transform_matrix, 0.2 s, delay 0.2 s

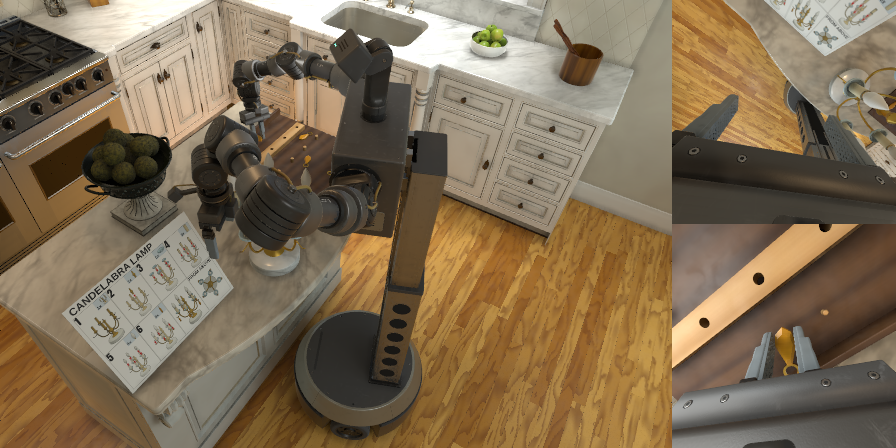R 526 -523 46, -17 21 -96, 72 70 2, 25. L 360 361 441, 0 0 -100, 0 -100 0, 110. Base. Camera 10 1128 1341, 7 -68 -73, -99 -15 4
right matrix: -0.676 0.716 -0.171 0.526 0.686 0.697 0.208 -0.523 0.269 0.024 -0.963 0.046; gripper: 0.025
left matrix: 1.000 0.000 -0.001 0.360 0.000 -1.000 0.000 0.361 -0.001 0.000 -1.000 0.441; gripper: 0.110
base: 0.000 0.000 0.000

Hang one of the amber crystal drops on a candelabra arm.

right matrix: -0.930 0.320 -0.180 0.508 0.250 0.911 0.329 -0.482 0.269 0.261 -0.927 0.105; gripper: 0.019
